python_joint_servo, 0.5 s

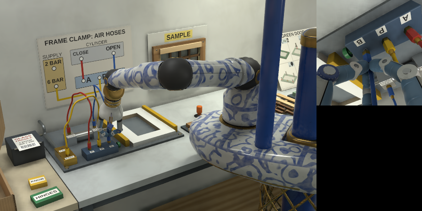R joints -79 75 -76 110 80 52 -31, 524 165 889, 30 -15 -94, 95 9 29, 4, tips 0 -9 144, 9 3 145, -10 4 145. Torso joints 583. Base. Camera -359 1292 1587, 47 -80 -38, -87 -50 -2
arm.servo_j([-1.377, 1.311, -1.320, 1.916, 1.403, 0.909, -0.544])
arm.gripper.move(0.004)
arm.move_thumb(0.000, -0.009, 0.144)
arm.move_index(0.009, 0.003, 0.145)
arm.move_middle(-0.010, 0.004, 0.145)
torso.move(0.583)
base.move(0.000, 0.000, 0.000)

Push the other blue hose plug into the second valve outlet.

arm.servo_j([-1.373, 1.316, -1.309, 1.916, 1.412, 0.902, -0.548])
arm.gripper.move(0.000)
arm.move_index(0.004, 0.003, 0.143)
arm.move_middle(-0.006, 0.003, 0.143)
